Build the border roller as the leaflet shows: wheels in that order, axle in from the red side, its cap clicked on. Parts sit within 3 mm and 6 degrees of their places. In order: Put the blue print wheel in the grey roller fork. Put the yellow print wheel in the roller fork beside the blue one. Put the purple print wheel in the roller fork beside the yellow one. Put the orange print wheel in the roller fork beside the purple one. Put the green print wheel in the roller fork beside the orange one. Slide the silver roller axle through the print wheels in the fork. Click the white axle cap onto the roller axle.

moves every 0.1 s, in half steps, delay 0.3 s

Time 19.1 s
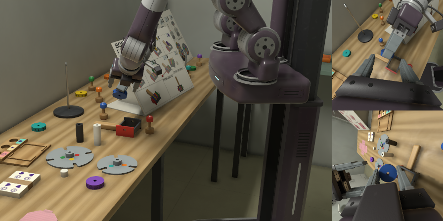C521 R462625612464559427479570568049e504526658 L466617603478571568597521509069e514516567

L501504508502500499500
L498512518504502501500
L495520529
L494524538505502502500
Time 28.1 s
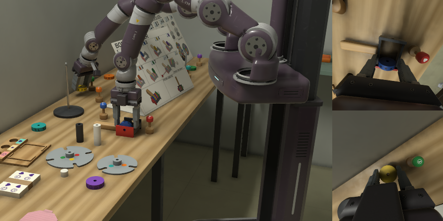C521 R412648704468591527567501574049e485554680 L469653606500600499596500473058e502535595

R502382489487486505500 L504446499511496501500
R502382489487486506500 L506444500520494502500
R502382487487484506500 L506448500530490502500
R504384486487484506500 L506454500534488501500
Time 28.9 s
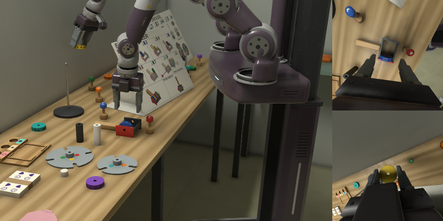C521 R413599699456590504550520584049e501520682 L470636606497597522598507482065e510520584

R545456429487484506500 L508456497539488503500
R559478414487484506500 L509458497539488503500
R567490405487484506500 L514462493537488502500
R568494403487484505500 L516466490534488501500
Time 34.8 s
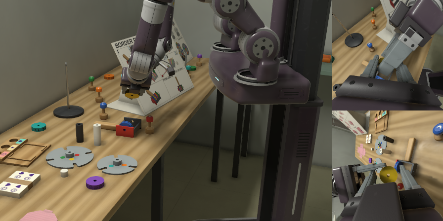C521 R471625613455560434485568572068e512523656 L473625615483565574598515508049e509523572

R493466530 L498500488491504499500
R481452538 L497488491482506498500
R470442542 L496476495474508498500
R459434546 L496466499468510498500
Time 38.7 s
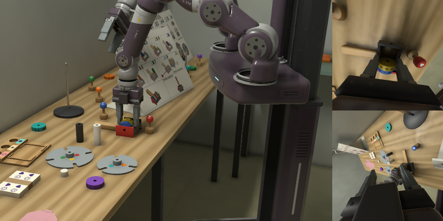C521 R450591639467574442539567563068e521504670 L470653609499600499596500473049e503535598

R506500500495522468500
R506498498495522468500
R506498498495520468500
R504500499494520470500
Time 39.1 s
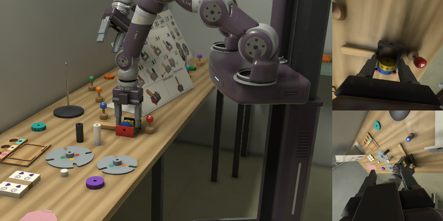C521 R451591639476579443563557553068e519504670 L470653609499600498596500473058e503535598

R504500499495518474500
R504498499498514482500 L502494499
R504498499498508488500 L502486499500500500503
L502472495
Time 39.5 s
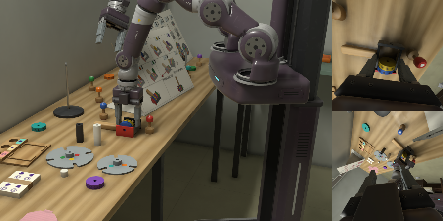C521 R452592639486581443581542541068e516506670 L470653609499600498596500473058e503535598

L502462489501496502503
L498462471503488503500
L496468453505480502500
R503498497 L494480434510470503500
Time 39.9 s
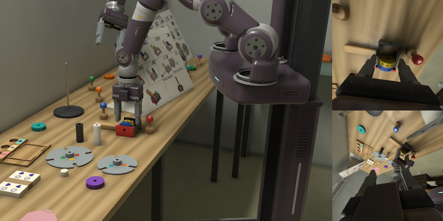C521 R452592639489581443585538537068e515507670 L470648608499600499596501474064e505531596

L492492422510464503500
L492500416510464505500
L492500416510464505500
L492500416508462506500
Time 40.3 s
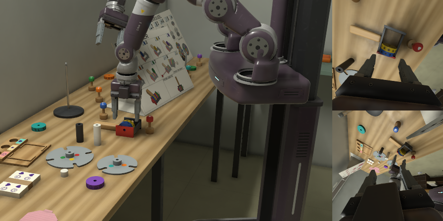C521 R452592639488581443584538537068e515507670 L468644595496600504600504494064e506526586

L492500416508462506500
L492500414510462505500
L492500414510462505503
L492500416508462506500
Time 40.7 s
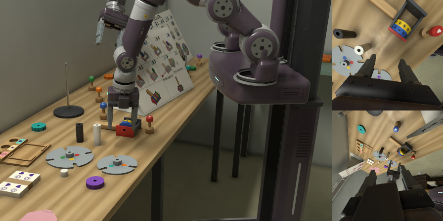C521 R452592639488581443584538537068e515507670 L466644577491599510597507521064e505526572

L492500416508462506500
L492500414510462505500
L492500414510464505500
L490498415508464506500
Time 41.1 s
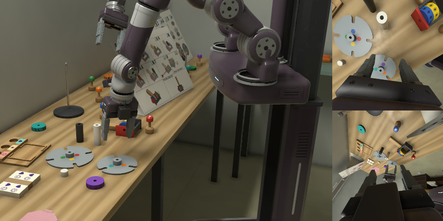C521 R452591639488581443584538537068e515507670 L464644559484598514587508548067e507527558

L490498417508462504500
L490500415508462506500
L490500415508462506500
L490500417508464506500
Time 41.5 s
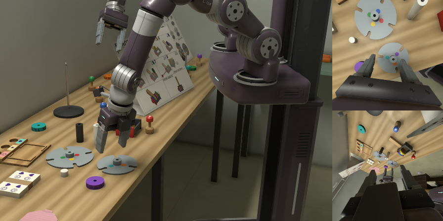C521 R452591638488581443584538537068e515507670 L461645540476596516571505571067e509530546

L492498420508466506500
L493498437508472504500
L496498457505480502500
L499498477501488502500
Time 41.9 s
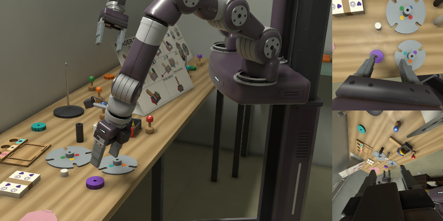C521 R452591638488581443584538537068e515507670 L459645522469594516550502587067e512534535

L501498491
hold
L501498502500500500500
hold
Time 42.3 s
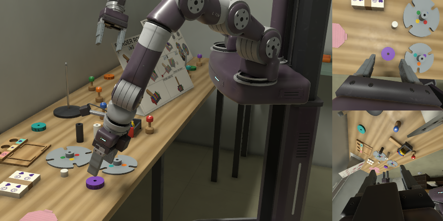C521 R452591638488581443584538537068e515507670 L458645516466593515541500591067e513536532

hold
hold
hold
hold
R501498504 L501496504
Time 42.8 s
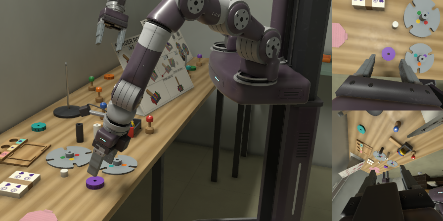C521 R452591638488581443584538537068e515507670 L458645516466593515541500591067e513536532

R502500506
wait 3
R510504492499502496500 L496514506
R521512482497506491500 L491532510
R535526467494510483500 L483548512
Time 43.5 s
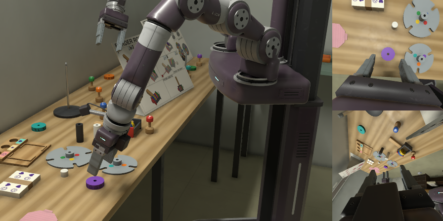C521 R452592639488581443584538537068e515507670 L458645516466593515541500591067e513536532

R549538453492512477500 L481554511
R561546443488514472500 L484546510
R568548439488514470500 L492528507
R571550437487514469500 L497512503
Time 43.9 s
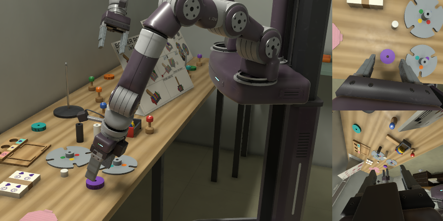C521 R456595635492581442588533533068e515507669 L456651518466593515541500591067e510541532

R570550438487516469500 L498502501498500501478
R566548439489516468500
R561544443490514472500
R548534456490510478500 L503498501
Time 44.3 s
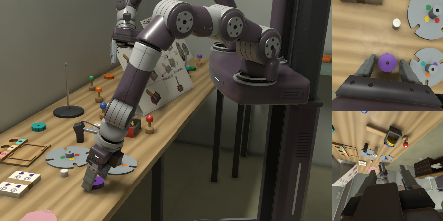C521 R471607620503576435597513520068e511511662 L453658519466593515541500591067e507548532

R534524471493508486500
R518512485495504491500
R509504495497502497500
L501490504
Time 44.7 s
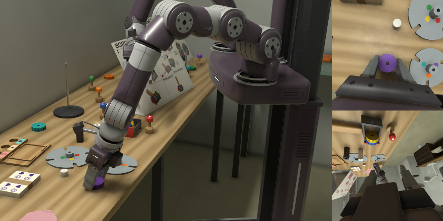C521 R481616609511570429599495511068e508516657 L453659519466593515541500591049e507548532

L502480506502498499500
L507468514504496499500
L512458530508494499500
L523456554514492497500
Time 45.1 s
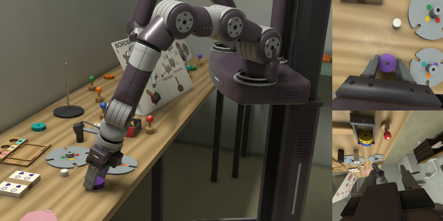C521 R483617607511568428599493509068e507517656 L453658519466593515541500591049e507547533

L530458576520488495500
L536462593525484493500
L539464601527482493500
L540466603529482492500
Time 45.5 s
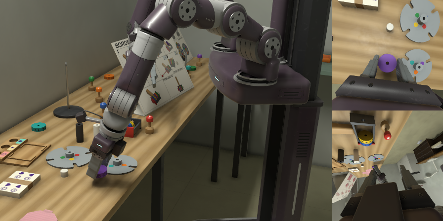C521 R483617607511568428599493509068e507517656 L456650527467592519535493593049e510537537

R503498501 L540466605529482492500
L540464605529482492500
L540464605529484492500
L540464605529482492500
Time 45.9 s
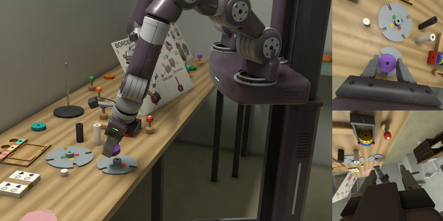C521 R483617607511568428599493509068e507517656 L464642547467589532522474594049e512528544

L540464605530482494500
L540464603528482495500
L539464601528482495500
L538466597527484493500
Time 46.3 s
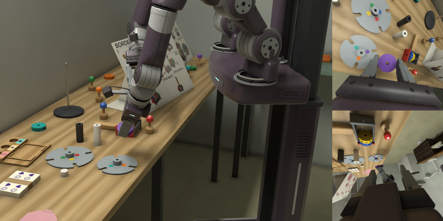C521 R483617607511568428599493509068e507517656 L472635569467583545507455589049e515522553

L535468589525484493500
L527474567521488495500
L520482546516492497500
L511490526
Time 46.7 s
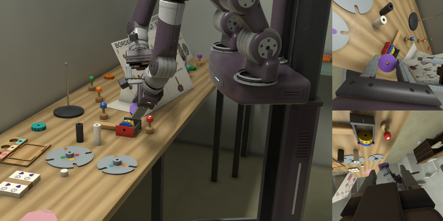C521 R483617607511568428599493509068e507517656 L480628589464575555494439579049e518517562

L505496513
hold
L503498501
hold
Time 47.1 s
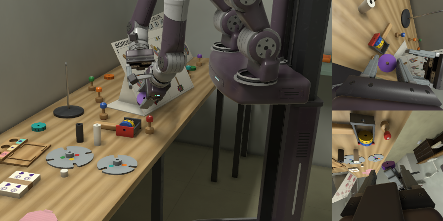C521 R483617607511568428599493509068e507517656 L483625598462571560488433573049e519517565

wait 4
L502500499
hold
hold
hold
R506510494504500499500
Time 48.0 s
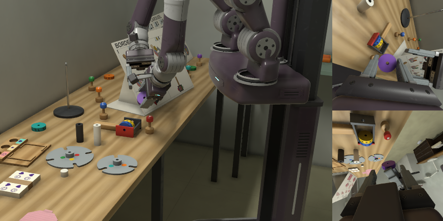C521 R483617607511568428599493509068e507517656 L483625598463571560489432573049e519517565

R511522483506502498500
R514532474506502498500
R512536468506502498500
R510530473
R507518483
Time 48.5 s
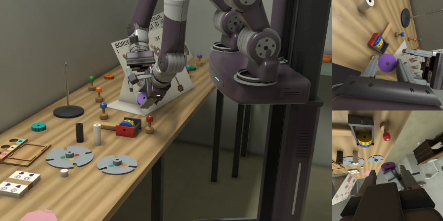C521 R484620605512570429599492508068e506519653 L483625598462571560489432573049e519517565

R504508492
hold
hold
hold
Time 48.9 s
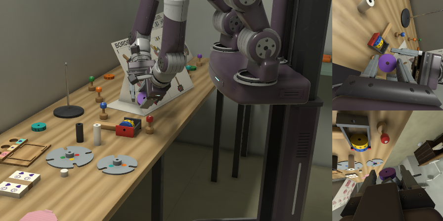C521 R486626600512571431599491508068e505522649 L483626598462571560489432573049e519517565

R503498501501500502477
hold
hold
hold
hold
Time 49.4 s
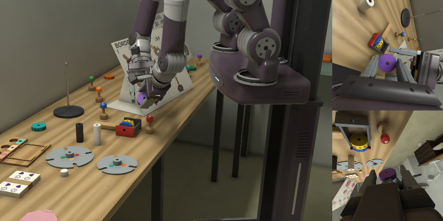C521 R486626600511571431599491508068e505522649 L483626598462571560489432573049e519517565

hold
hold
hold
L500498500501498502519
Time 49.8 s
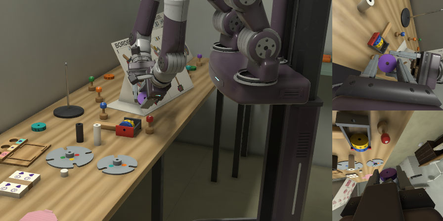C521 R486626600511571431599492507049e505522649 L483626598463571560489432573049e519517565

hold
hold
L498498501500500500500
hold
hold
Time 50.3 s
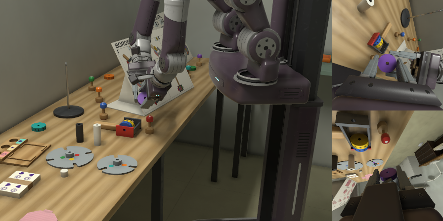C521 R486626600511571431599492507049e505522649 L483626598462570560489432572049e519517565

hold
hold
hold
hold
R501500502 L503496497
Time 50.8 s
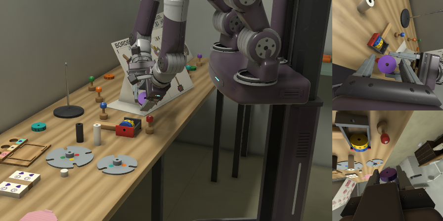C521 R486626600511571431599491507049e505522649 L483625598462570560489432572068e519517565

R502504506 L502490493
R499506511502500499500 L506482485
R497504516506502500500 L511474475
R492498520513506500500 L520466466
R488486519519508500500 L531464460
R481480519528510501500 L533470466
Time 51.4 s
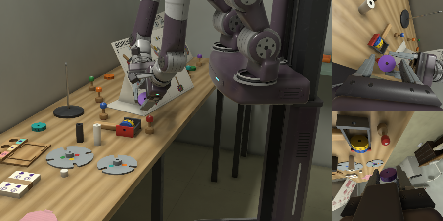C521 R486627601512572431599491507049e504523649 L483624596462570560489432572068e520515564

R475476519532510502500 L527480474
R467480520532512502500 L518490485
R463490521534512499500 L509494495
R465504522534512499500
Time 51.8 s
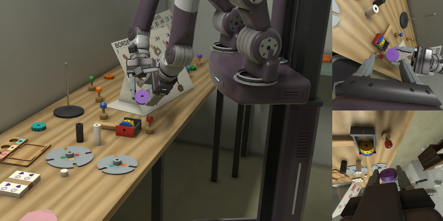C521 R482625605507582443600491499049e509516649 L489617587462570560488432572068e529509558

R473518520534512501500
R482530517535512503500
R491540511535512503500
R497544510532512502500
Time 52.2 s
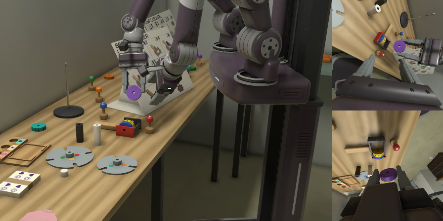C521 R475624610504593464599491488049e510515646 L491616586462571560488432573068e530508558

R499542509532512502500
R501536508526510502500
R502526506520506502500
R501514504511504501500
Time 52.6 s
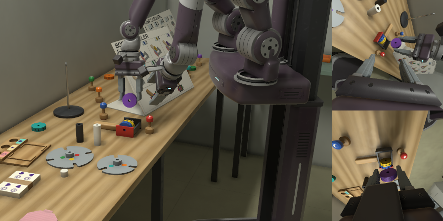C521 R472632612501599487597496478049e507521638 L491616586462571560488432573068e530508558

R503506503
hold
hold
R501498502502500499500
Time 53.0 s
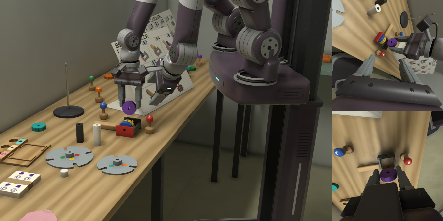C521 R472637613501600499596499473049e506525635 L491616586462571560488432573068e530508558

hold
hold
hold
R503504501501502502500 L503498501499504503500
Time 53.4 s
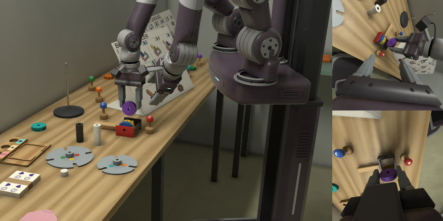C521 R472638613501600500596499473049e506525634 L491616586462570560488432573068e530508558

R502510499501504502500 L503498501498510505500
R500520500501506502500 L503498503495518510500
R500530500 L503498503494524515500
R500542500500504500500 L503498503491530518500
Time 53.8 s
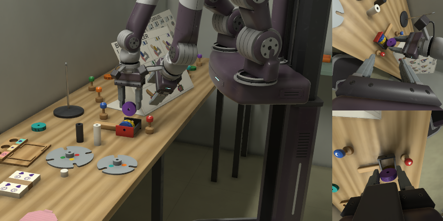C521 R472639613500600501596500471049e506526634 L491616586463570561492433573068e530508557

R501546497500502500500 L503498503491532518500
R501540497 L503500503492532520500
R501530497 L503500501490534520500
R501518497 L505498502490534520500
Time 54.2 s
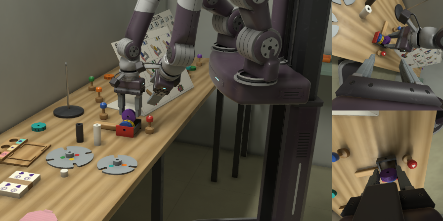C521 R472647613501600501595500469049e503532631 L491616586468570564515437576068e529509557

R502510499 L505498502491532518500
R500502500 L505498502491532518500
R500500500500500500510 L503498503490534520500
R501500502500500500509 L503500503490534520500
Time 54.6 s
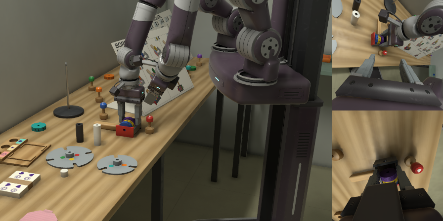C521 R472652612500600501595500469049e501536630 L492616586473570566542447573068e528510556

L503500501491532518500
L504498501491532518500
L505498502490534520500
L505500502490534520500
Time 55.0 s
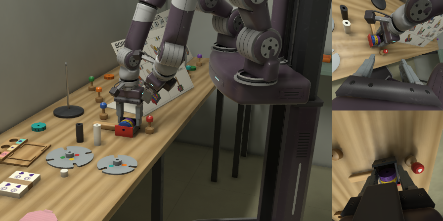C521 R471652612500600501595500469058e501536630 L492616586480571567566459563068e528510557

R503498501 L503500501491532518500
R503494501 L503500501491532518500
R501486502500500500503 L503500501490534520500
R501468502 L504498501490534520500
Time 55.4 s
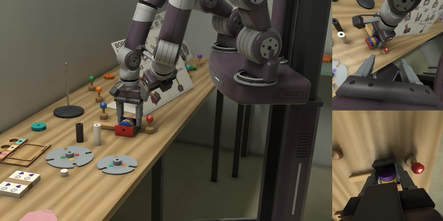C521 R471652612500600501595501469058e501536630 L493616587485573567583472549068e528510557

R500448506499496503500 L504498501491532518500
R498424511498490505503 L504500501491530518500
R495408516494484508500 L504500501491528518500
R493398523492478513500 L503498501494520513500
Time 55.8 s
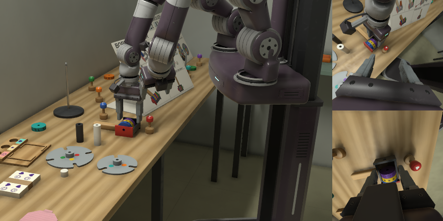C521 R471648612500600501595501469061e502533631 L493616586491576564595488528068e527510559

R491394529491474516500 L503498501496512508500
R491392530493472517500 L503498501499506503500
R491392530493472517500
R490392531496472518500
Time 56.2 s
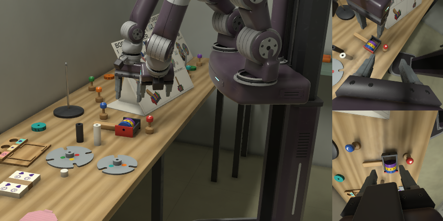C521 R470628616491600496598508482064e510519638 L493616586494578562599499511068e528510560

R490392531496474520500
R490392531499476522500
R489394536501476523500
R488410544501478521500
